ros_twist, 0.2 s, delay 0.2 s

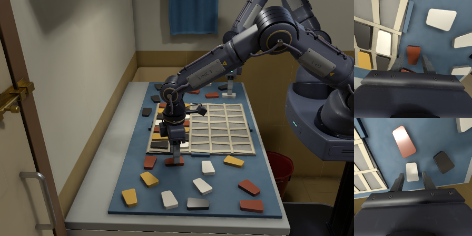R 378 -278 47, 0 0 -100, -9 -100 0, 48. L 595 236 46, 0 0 -100, -23 97 0, 48. Base. Camera 533 1101 650, 5 -88 -48, -100 -5 -2

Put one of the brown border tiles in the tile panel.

right_twist: {linear: {x: 0.000, y: 0.000, z: 0.000}, angular: {x: 0.00, y: 0.00, z: 0.00}}
right_gripper: {position: 0.048}
left_twist: {linear: {x: 0.004, y: -0.001, z: -0.021}, angular: {x: 0.00, y: 0.01, z: 0.00}}
left_gripper: {position: 0.008}
cmd_vel: {linear: {x: 0.000, y: 0.000}, angular: {z: 0.00}}
